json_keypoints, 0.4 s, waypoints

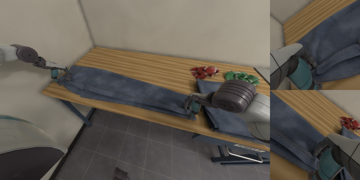R 571 -147 839, -23 -4 -97, 96 17 -24, 50, tips 21 23 153, 30 93 154, 6 93 155. L 443 730 839, -24 -4 -97, -96 -13 25, 50, tips 22 -22 153, 30 -93 154, 6 -93 154. Base. Head 25 50. Camera 225 33 1319, 58 27 -77, 42 -91 0
{"right": {"points": [599.4, -142.2, 955.5, 537.9, -152.8, 847.2, 604.9, -140.8, 830.6], "thumb": [21.3, 22.8, 153.4], "index": [29.8, 93.2, 154.4], "middle": [5.8, 93.4, 154.5]}, "left": {"points": [471.8, 734.3, 955.3, 408.9, 725.0, 847.7, 476.5, 734.5, 830.3], "thumb": [21.7, -22.3, 153.3], "index": [29.6, -93.0, 154.5], "middle": [5.7, -93.3, 154.4]}, "base": [0.0, 0.0, 0.000], "head": [0.438, 0.873]}

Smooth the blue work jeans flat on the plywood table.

{"right": {"points": [575.7, -146.4, 954.7, 511.9, -157.9, 847.8, 578.4, -146.1, 829.7], "thumb": [21.2, 23.0, 153.4], "index": [29.9, 93.5, 154.3], "middle": [5.7, 93.7, 154.3]}, "left": {"points": [445.4, 730.6, 954.8, 381.0, 719.6, 848.1, 448.3, 731.3, 829.7], "thumb": [21.8, -21.9, 152.7], "index": [29.9, -93.0, 153.9], "middle": [5.6, -93.5, 154.3]}, "base": [0.0, -0.2, 0.000]}
